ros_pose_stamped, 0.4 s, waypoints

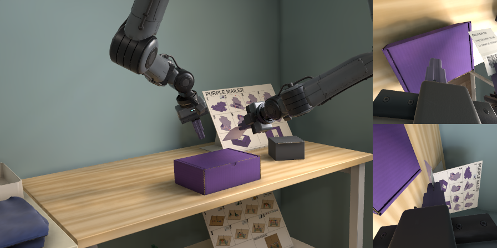R 391 -99 181, 90 3 -42, 42 2 91, 0. L 421 53 167, 17 -38 -91, -27 -91 33, 0. Base. Camera -827 675 450, 90 -41 -17, -42 -91 -4
right_pose: {position: {x: 0.3907, y: -0.0988, z: 0.1807}, orientation: {x: 0.584, y: 0.609, z: 0.386, w: 0.373}}
right_gripper: {position: 0.0003}
left_pose: {position: {x: 0.4210, y: 0.0529, z: 0.1671}, orientation: {x: 0.970, y: -0.117, z: 0.111, w: 0.184}}
left_gripper: {position: 0.0000}
base: {forward: 0.0000, left: 0.0000, turn_left: 0.000}

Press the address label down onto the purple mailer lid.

right_pose: {position: {x: 0.3749, y: -0.0227, z: 0.1646}, orientation: {x: 0.546, y: 0.643, z: 0.410, w: 0.347}}
right_gripper: {position: 0.0000}
left_pose: {position: {x: 0.4310, y: 0.0548, z: 0.1675}, orientation: {x: 0.970, y: -0.117, z: 0.111, w: 0.184}}
left_gripper: {position: 0.0001}
base: {forward: -0.0001, left: 0.0000, turn_left: 0.000}
